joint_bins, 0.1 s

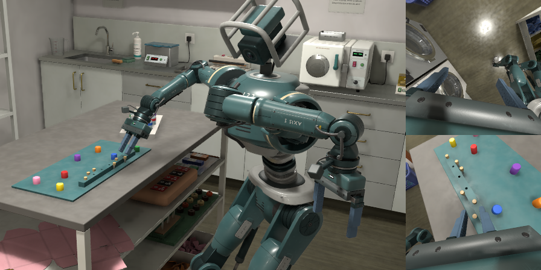R joints 74 97 -94 125 -103 34 4, 408 -361 59, 57 28 -78, 45 -89 1, 28. L joints 109 13 79 112 70 89 53, 164 571 203, 0 0 -100, 0 -100 0, 110. Torso joints 384. Base. Camera 817 1320 706, -38 -87 -32, -92 39 4

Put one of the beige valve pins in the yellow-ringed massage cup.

126 127 126 127 125 125 129 64 128 128 128 128 128 128 128 255 128 128 128 128
